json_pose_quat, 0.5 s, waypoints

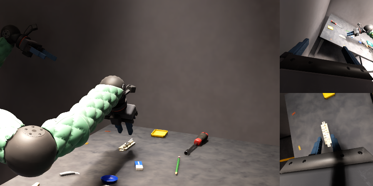R 805 -344 73, 49 33 -81, 54 -84 -2, 30. L 751 213 270, 57 -70 -42, -71 -68 17, 110. Camera -70 -1693 517, 56 81 -19, 83 -56 4
{"right": {"position": [0.805, -0.344, 0.073], "rotation": [0.096, -0.913, -0.266, -0.294], "gripper": 0.030}, "left": {"position": [0.751, 0.213, 0.270], "rotation": [0.275, 0.792, -0.289, 0.462], "gripper": 0.110}}

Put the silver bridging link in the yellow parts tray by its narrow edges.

{"right": {"position": [0.812, -0.341, 0.057], "rotation": [0.090, -0.909, -0.293, -0.282]}, "left": {"rotation": [0.275, 0.791, -0.289, 0.463]}}
